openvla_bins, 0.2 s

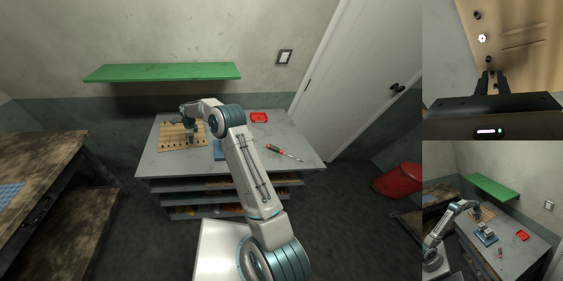R -123 -1 885, 0 70 72, -5 -72 69, 18. Camera 672, 0 -69 -72

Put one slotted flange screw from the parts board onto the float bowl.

128 128 128 128 128 128 0
